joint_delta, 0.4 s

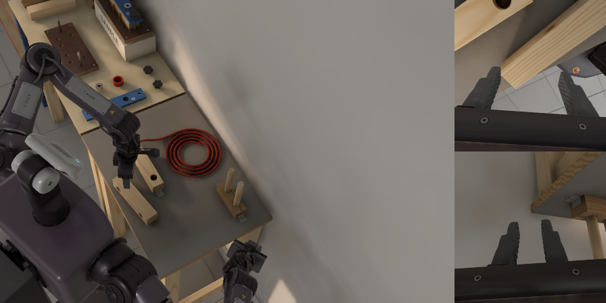R joints -22 75 -8 118 -18 -25 76, 489 -326 100, 69 14 -71, -20 98 0, 26. L joints 109 32 -129 115 -59 5 -65, 399 143 118, -3 1 -100, -80 -60 1, 69. Torso joints 827. Base. Camera -167 -565 1663, 47 29 -84, 64 -77 10

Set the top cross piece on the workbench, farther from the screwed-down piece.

R501497499498500501498500 L455507515510503443143497 T501 B500500500
